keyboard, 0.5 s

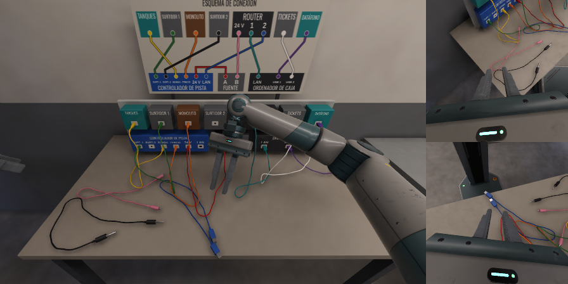R 20 448 370, -24 82 -51, -91 0 42, 30. L -554 345 363, 33 82 47, 82 0 -57, 29. Base. Head 0 36. Camera 590, 0 59 81, 100 0 0

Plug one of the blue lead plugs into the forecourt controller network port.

R> a12 f33 s82 q37
